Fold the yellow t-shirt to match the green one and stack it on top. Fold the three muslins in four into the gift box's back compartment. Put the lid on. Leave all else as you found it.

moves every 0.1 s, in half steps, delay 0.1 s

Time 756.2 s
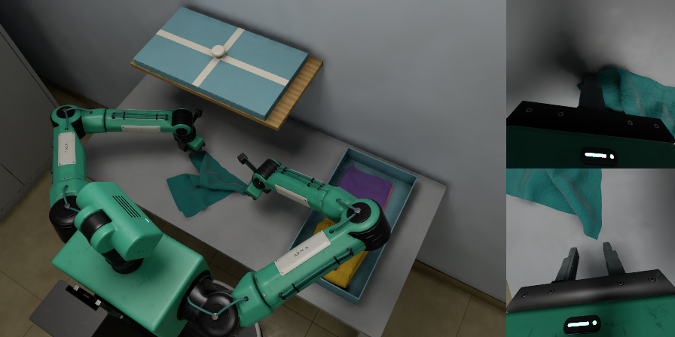C559 R471841431469591528553492585041e545750355 L414862480502600503581500441000e322790469

L483502507
R499498498 L489500504
hold
hold
hold
L499490498500500500510
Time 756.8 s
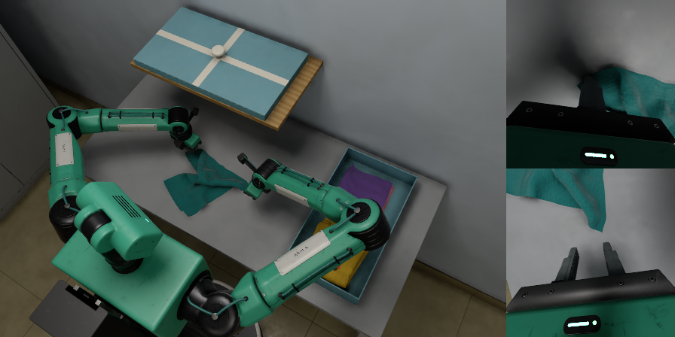C559 R471841431469591528553492585041e545750355 L411862482502600503581500441000e319790468

L499478498
L504474495
L512474488503500501505
L526476480
L538480471500500500505
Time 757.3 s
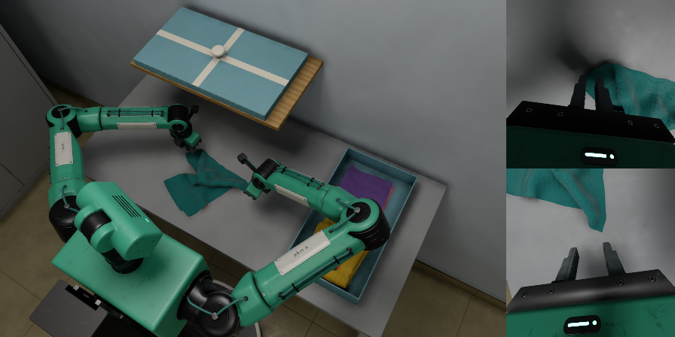C559 R471841431469591528553491585041e545750355 L412857481502600503581501441015e319788468

L546486464
L551488461500500500505
L551490461
L548494463500500500503
L543500466498502501500e550498510
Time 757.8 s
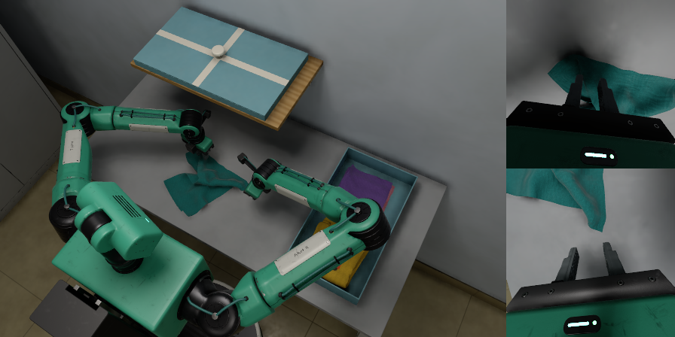C559 R471841431469591528553492585041e545750355 L425854471501600503581501441028e330789471

L541502467498502501503e549500508
L539504468498502501500
L536506470
L529506474498500501500
L519506482498500501500
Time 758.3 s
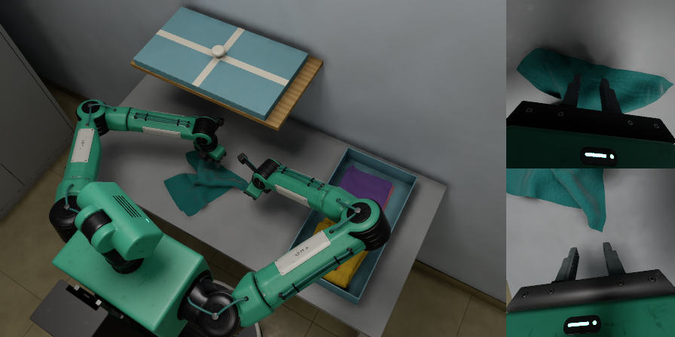C559 R471841431469591528553492585041e545750355 L436855463500600502580501440031e342790473

L508504490
L501500495
hold
L499498498
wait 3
L498498501
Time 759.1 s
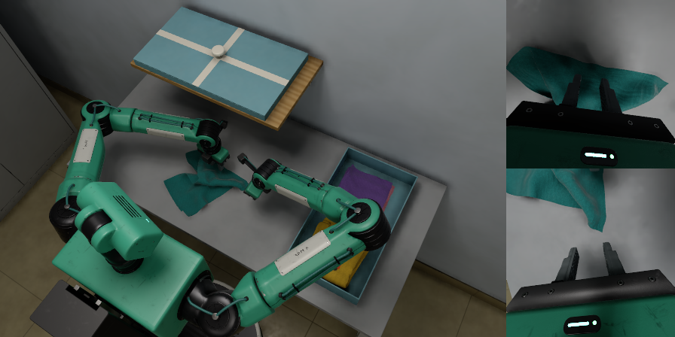C559 R471841431469591528553492585041e545750354 L438856461500600501580501440031e346791473

hold
hold
hold
L498504504498506501500
L497512511497510499500
L496516514497508499500
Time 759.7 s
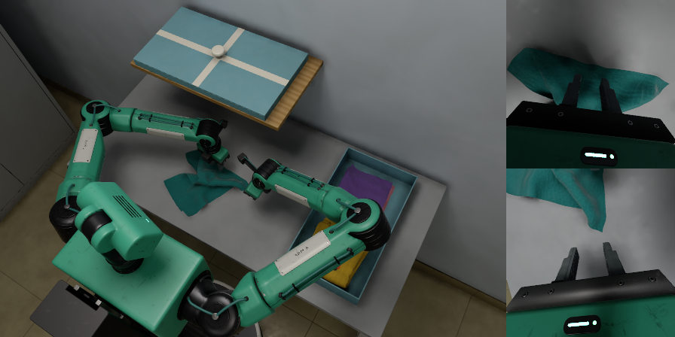C559 R471841431469591528553492585041e545750354 L438856462500600500579500439031e346791473

L497516511497504502500
L499512505
L499510503
L500504500
hold
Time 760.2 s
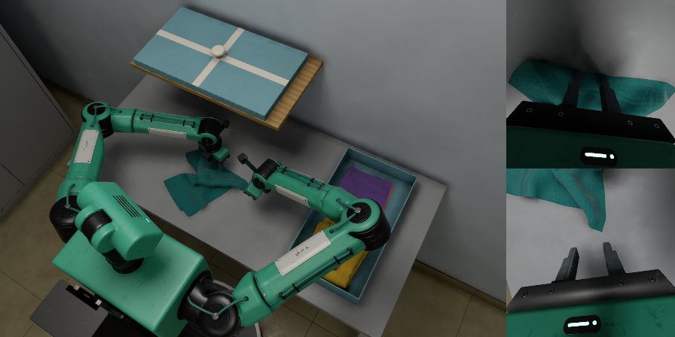C559 R471841431469591528553492585041e545750354 L437861465499600498577500436031e345793473

hold
hold
L499502498
L499506498
L499508498
L499506498
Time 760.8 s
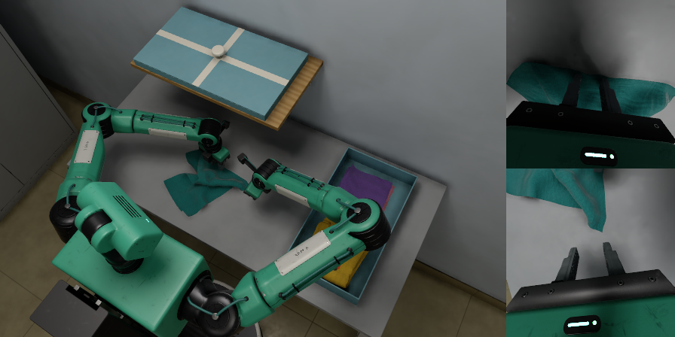C559 R471841431469591528553492585041e545750354 L437862465499600498577500436031e345794473

L499508498500500500497
hold
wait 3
L497506499
hold
L497506499500500500503
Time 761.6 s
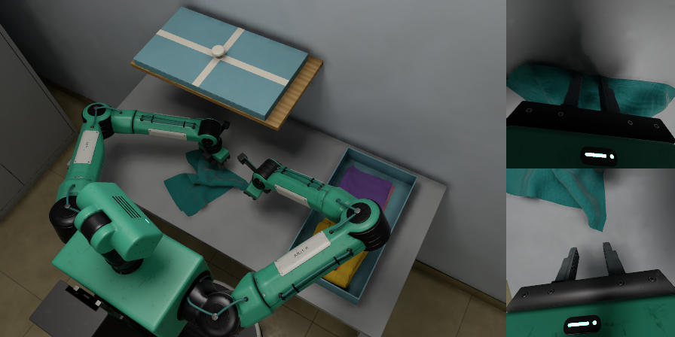C559 R471841431469591528553492585041e545750355 L437862465499600498577499436028e345794473

hold
L498506497500500500497
hold
L499506498498500501490
hold
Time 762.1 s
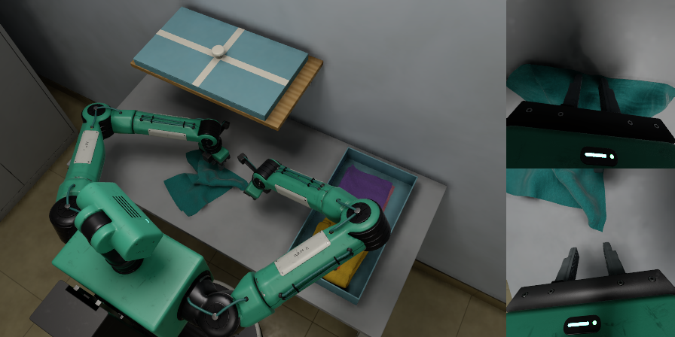C559 R471841431469591528553491585041e545750355 L437862465500600499577499436021e345794473

L496506498499500503510
hold
L499506498500500500500
hold
hold
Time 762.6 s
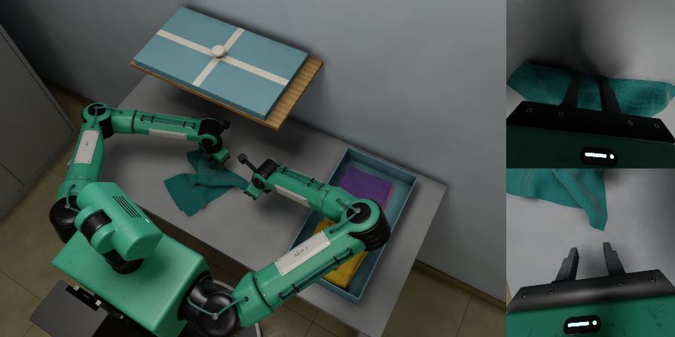C559 R471841431469591528553491585041e545750355 L437862465499600498576499436030e346794473

hold
L498506497499500498500
hold
L496508498
L498508497500500500500
hold
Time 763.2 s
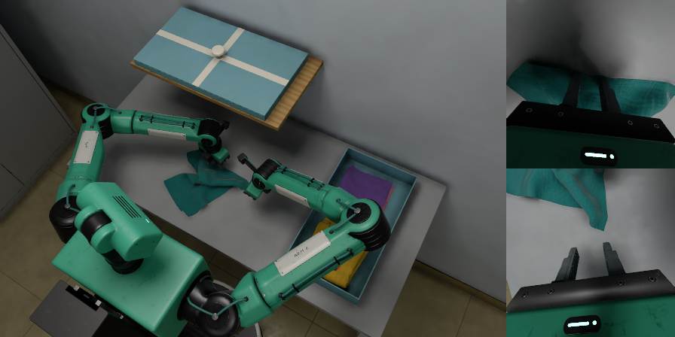C559 R471841431469591528553491585041e545750355 L437862465500600499576499436030e345794473

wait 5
L498506497
hold
hold
L496508498499500498492
hold
hold
L500506496498500501500
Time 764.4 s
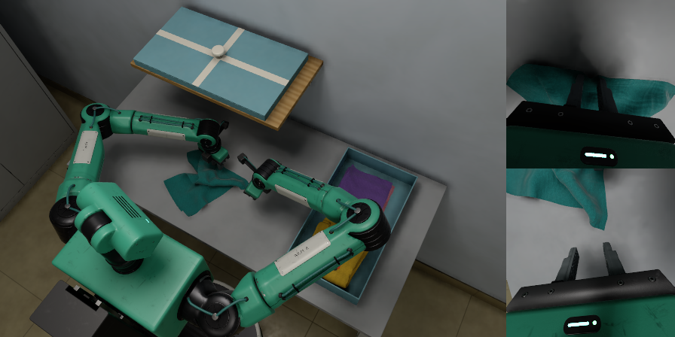C559 R471841431469591528553491585041e545750355 L437862465501600499576499436023e344794473

L500508496498500501496
hold
hold
hold
L498506497498500501493
hold
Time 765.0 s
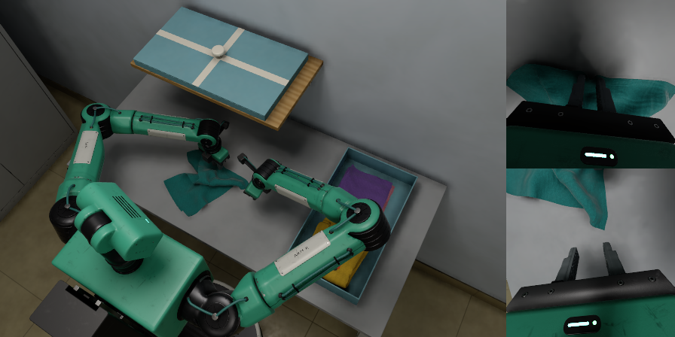C559 R471841431469591528553491585041e545750355 L437862465501600499576499436019e345794473

L499508498
hold
L498508497499500498494
L498506497499500498494
L498508497500500500495
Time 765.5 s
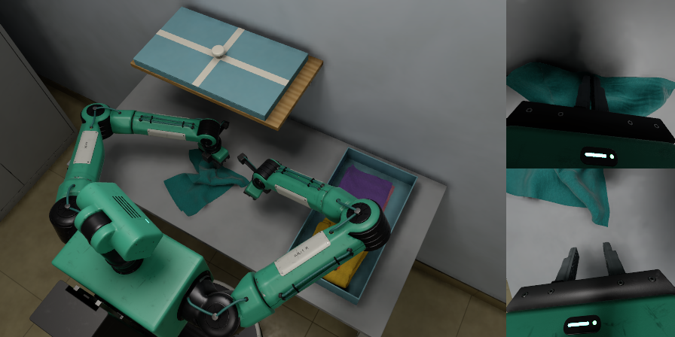C559 R471841431469591528553491585041e545750355 L437862465501600499576498436004e345794473

hold
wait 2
L498506497
hold
hold
L498508497
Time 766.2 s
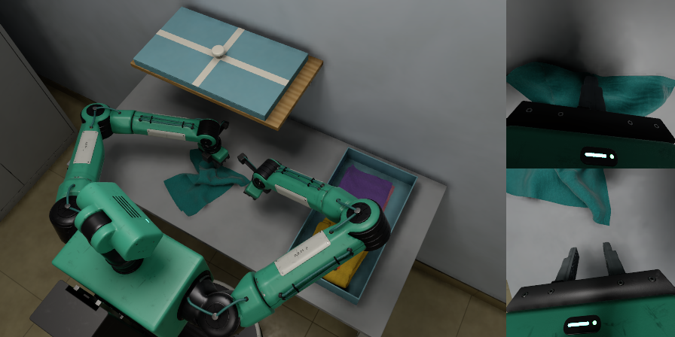C559 R471841431469591528553491585041e545750355 L437862465501600499576499436000e344794473

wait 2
L498504497
L498500497
L499496498
L499490498500500500520
L499490498
L500492496500500500536
hold
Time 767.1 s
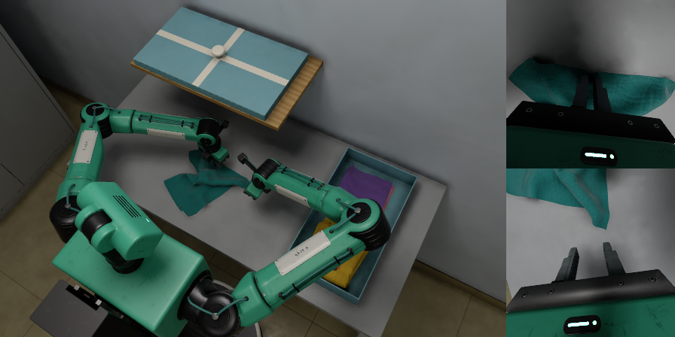C559 R471841431469591528553492585041e545750354 L437861465501600499576499435020e344794473

hold
hold
L499498498500500500506
L499500498
L500502500
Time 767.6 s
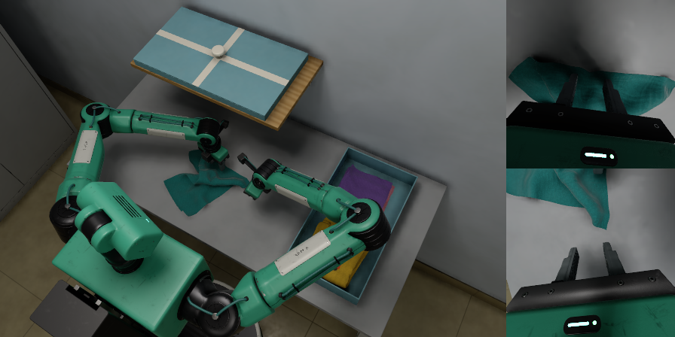C559 R471841431469591528553492585041e545750354 L437860465501600499576498435042e344793473

hold
L499502498
hold
hold
hold
L498498501500500500504
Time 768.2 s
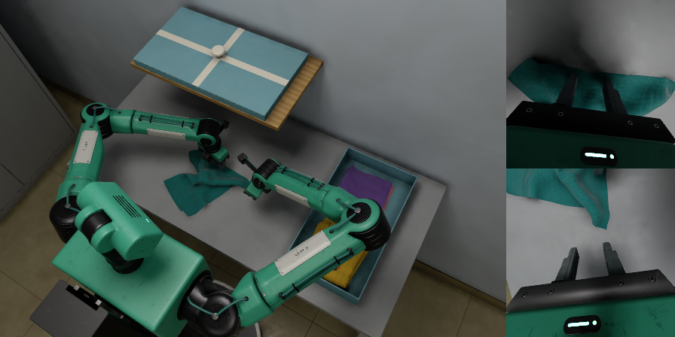C559 R471841431469591528553492585041e545750354 L437861465501600499576498435042e344794473

L500498504
L500498504
hold
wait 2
L499500498
L500504500
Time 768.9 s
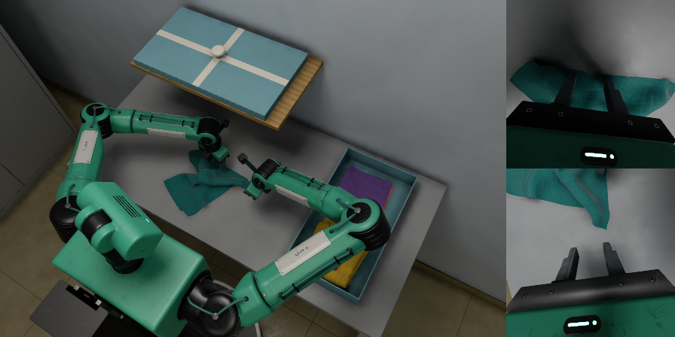C559 R471841431469591528553492585041e545750354 L437861466501600498576498436046e344794473

L499504498
L499504498
L499504498
L499506498
hold
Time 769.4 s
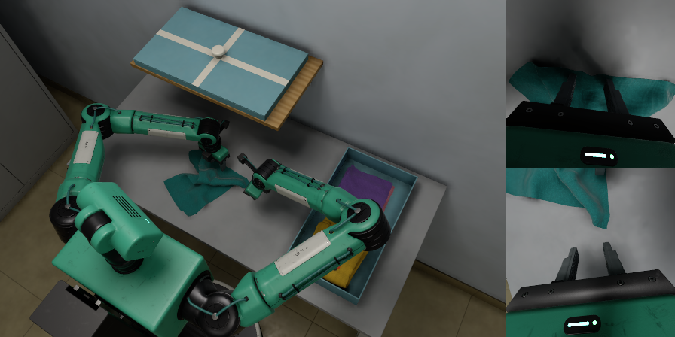C559 R471841430469591528553491585041e545750354 L437862466501600499576499435046e345794473

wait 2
L499506498499500498493
L499504498
hold
L499504498498500501500
L499504498498500501496
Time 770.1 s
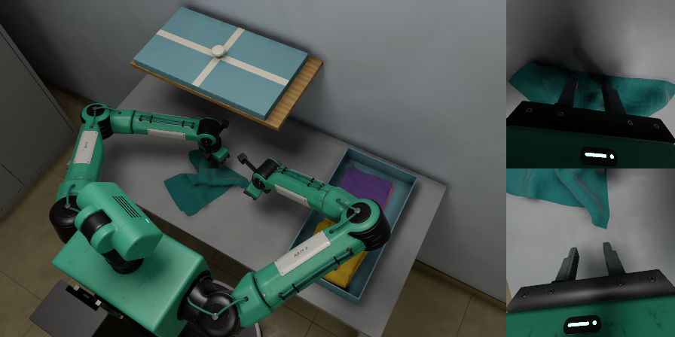C559 R471841431469591528553492585041e545750355 L437862466501600499576499436039e344794473

hold
hold
hold
L498504497499500498494
hold
hold
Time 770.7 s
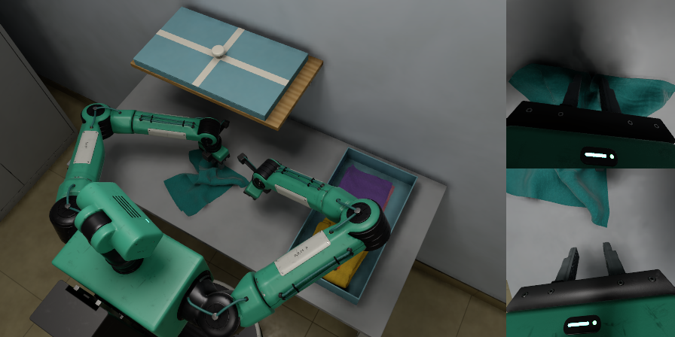C559 R471841431469591528553491585041e545750355 L437862466501600499576499436030e344794473

hold
L499504498500500500495
hold
hold
hold
L499504498498500501495
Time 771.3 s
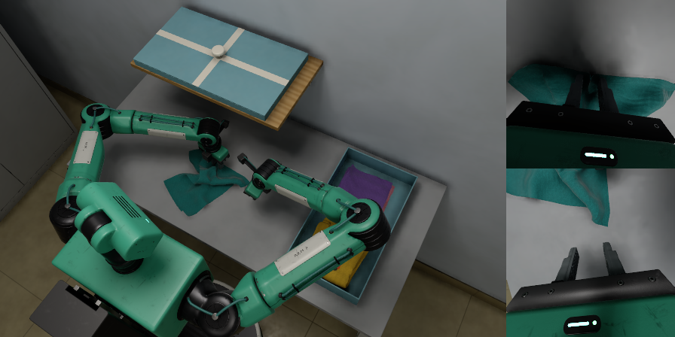C559 R471841431469591528553491585041e545750355 L437862466501600499576499436025e344794473

hold
hold
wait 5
L499504498500500500496
hold
hold
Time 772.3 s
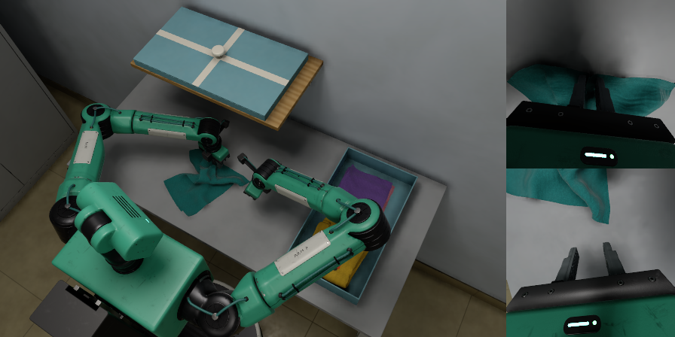C559 R471841431469591528553491585041e545750355 L437862466500600499576499436017e345794473

hold
L498504497499500498497
hold
hold
hold
L501504497500500500493
